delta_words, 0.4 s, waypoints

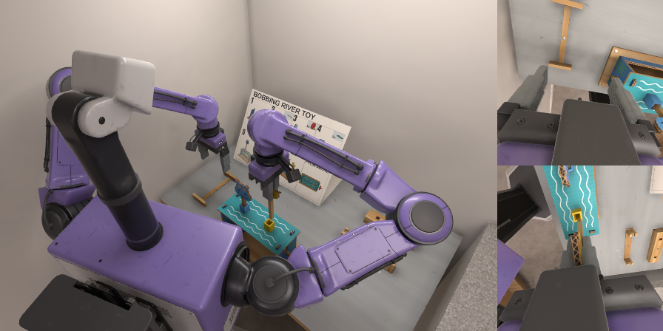R 15 614 527, 1 100 -1, 69 0 72, 10. L -160 706 755, 0 100 0, 74 0 -67, 94. Base. Camera 898, -5 70 72, 100 7 0

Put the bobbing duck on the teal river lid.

R left 6 down 26 near 1 tipleft 1 close 10 L right 0 B500500500
